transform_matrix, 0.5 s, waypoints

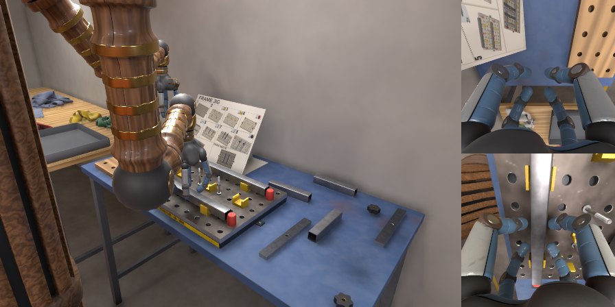R 420 52 933, 1 0 -100, 73 -69 0, 60, tips 0 -40 179, 39 0 178, 0 39 179, -39 0 179. L 681 512 1057, 0 0 -100, -71 -71 0, 42, tips 0 31 179, 31 0 179, 0 -30 179, -31 0 179. Base. Camera -163 -663 1454, 69 61 -39, 67 -74 1
right matrix: 0.687 0.727 0.005 0.420 0.727 -0.687 0.000 0.052 0.004 0.004 -1.000 0.933; gripper: 0.060; thumb: 0.000 -0.040 0.179; index: 0.039 0.000 0.178; middle: 0.000 0.039 0.179; ring: -0.039 0.000 0.179
left matrix: 0.707 -0.707 0.002 0.681 -0.707 -0.707 -0.004 0.512 0.005 0.002 -1.000 1.057; gripper: 0.042; thumb: 0.000 0.031 0.179; index: 0.031 0.000 0.179; middle: 0.000 -0.030 0.179; ring: -0.031 0.000 0.179
base: 0.000 0.000 0.000

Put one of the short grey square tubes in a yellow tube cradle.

right matrix: 0.488 0.873 -0.002 0.453 0.873 -0.488 -0.003 -0.011 -0.003 0.000 -1.000 0.957; thumb: 0.000 -0.040 0.178; index: 0.039 0.000 0.179; ring: -0.040 0.000 0.179
left matrix: 0.707 -0.707 0.002 0.681 -0.707 -0.707 -0.003 0.512 0.004 0.000 -1.000 1.057
